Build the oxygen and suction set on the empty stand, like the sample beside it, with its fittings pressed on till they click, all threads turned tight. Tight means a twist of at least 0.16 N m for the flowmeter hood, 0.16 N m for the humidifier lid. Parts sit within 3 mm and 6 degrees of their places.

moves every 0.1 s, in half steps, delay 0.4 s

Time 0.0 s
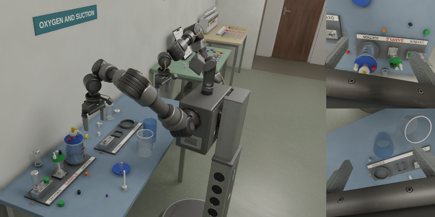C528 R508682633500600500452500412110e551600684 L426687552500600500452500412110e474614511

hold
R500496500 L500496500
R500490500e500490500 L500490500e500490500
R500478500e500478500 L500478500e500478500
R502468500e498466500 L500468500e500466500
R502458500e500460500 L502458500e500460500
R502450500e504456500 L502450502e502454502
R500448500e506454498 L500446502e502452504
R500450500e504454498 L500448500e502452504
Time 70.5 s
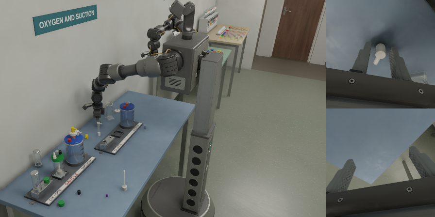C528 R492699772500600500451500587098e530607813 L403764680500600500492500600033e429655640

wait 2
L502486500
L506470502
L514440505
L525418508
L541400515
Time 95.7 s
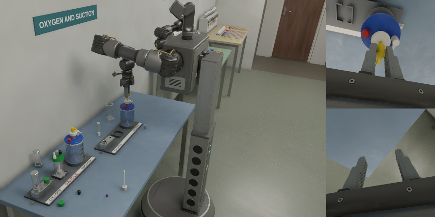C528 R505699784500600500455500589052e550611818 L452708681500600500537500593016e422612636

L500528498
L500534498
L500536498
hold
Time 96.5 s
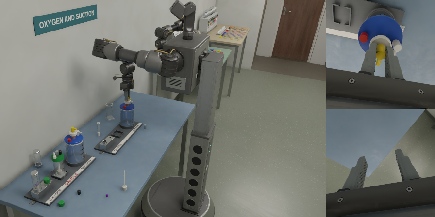C528 R505699783500600500455500589052e550611818 L452714681499600500537500593016e422617636

L500500498
L500496498
hold
L502494500
L502496500
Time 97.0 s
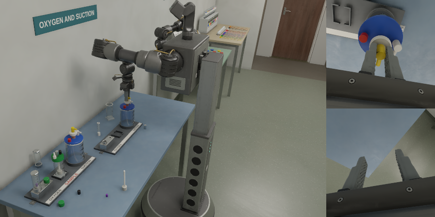C528 R505699784500600500455500589052e550611818 L452714681500600500537500593016e422617636

hold
hold
L500502500
L500504500500500500511
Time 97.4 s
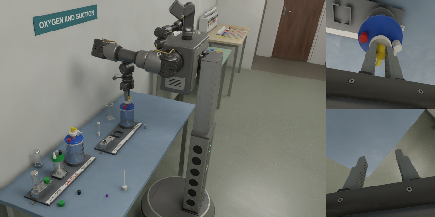C528 R505698784500600500455500589052e550611818 L452713681500600500537500593016e422617636

hold
hold
hold
L500498500
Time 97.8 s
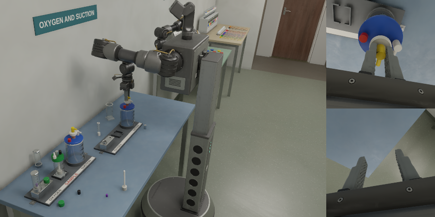C528 R505699784500600500455500589052e550611818 L452714681500600500537500593016e422617636

L500488500e502484502
L498476500
L496466500
L494460504500500500504
L481456513500502500500
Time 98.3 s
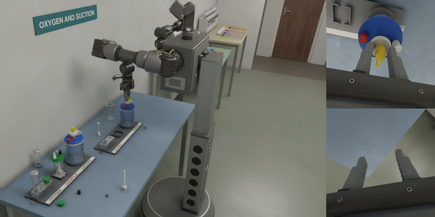C528 R505699784500600500455500589052e550611818 L452714682500600500537500593027e422617636

L466462526500502500519
L443490542500502500500
L430524555500504500518
L420556560
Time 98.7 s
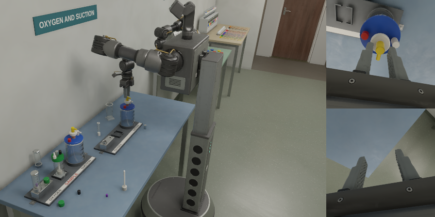C528 R505699784500600500455500589052e550611818 L451707682500600500537500593027e422611636

L420574562500504500507e513548545
L420584560500504500500
L424582557
L437578548502504502500
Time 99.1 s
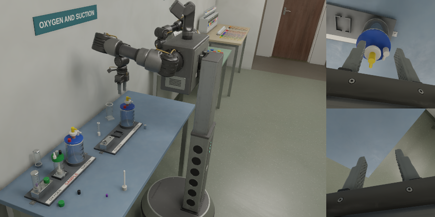C528 R505698784500600500455500589052e550611818 L441705689500600500539500592060e423610637

L454572535
L471558522
L485540511
L494520502500500502500
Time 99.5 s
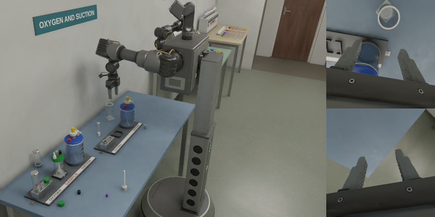C528 R505699784500600500455500589052e550611818 L425720702501600499541500591067e427621648

L500508500
hold
hold
L500512500
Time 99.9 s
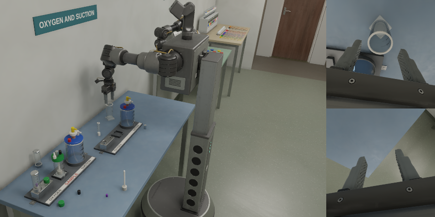C528 R505699784500600500455500589052e550611818 L418732707501600500542500591067e431631655

L502526498
L502540498
L500542498
L500538500
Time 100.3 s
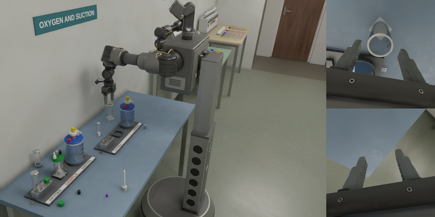C528 R505699784500600500455500589052e550611818 L418733707500600500542500591067e432632655

L500526500
L502514500
hold
hold
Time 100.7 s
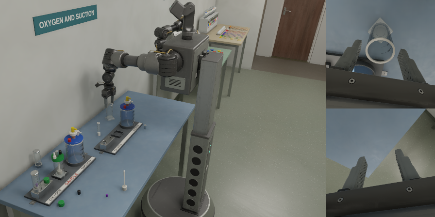C528 R505699784500600500455500589052e550611818 L418740707500600500542500591067e433637656

L500500500500500500479
hold
hold
hold
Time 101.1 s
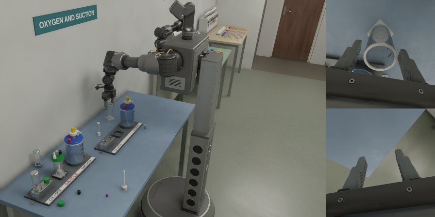C528 R505699784500600500455500589052e550611818 L418743707500600500542500591067e434640657

hold
L500500498500500500496
hold
hold
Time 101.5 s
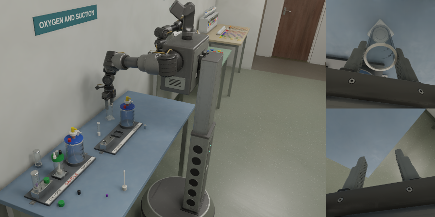C528 R505699784500600500455500589052e550611818 L418743707500600500542500591050e434640657

hold
L500486496500502500500
L497472490500504500500
L492458470500512500500
L486452447500522500500
L484458415500534500500
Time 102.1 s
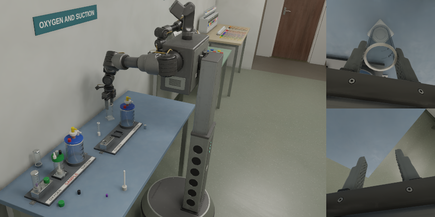C528 R505699784500600500455500589052e550611818 L418743707500600500542500591050e434640657

L488468389500546500500
L502478376500552498500
L516480379500556498500
L538482381498558498500e471474394
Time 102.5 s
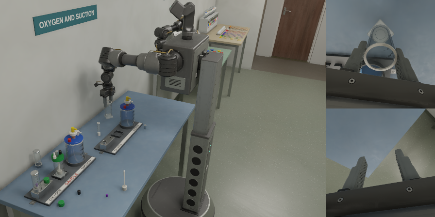C528 R505699784500600500455500589052e550611818 L416735699500600500552500585050e429633651

L555482390500558500500e479490395
L568484403500552500500e486506405
L571486417500546500500e491502424
L564492438498538498500e497504458
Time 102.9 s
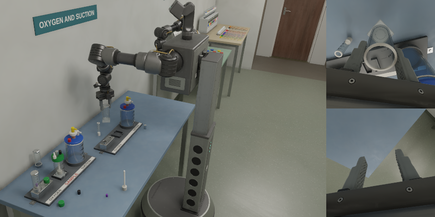C528 R505699783500600500455500589052e550611818 L417730675500600501580500560050e419623629

L553502456498530498500e499504478
L542514471498520498500e499516488
L529516484500512500500e500514496
L519520489500508500500
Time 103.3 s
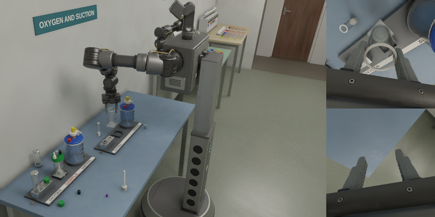C528 R505698783500600500455500589052e550611818 L431727656499600501596500529050e416622610

L509514491
L504506496
hold
hold
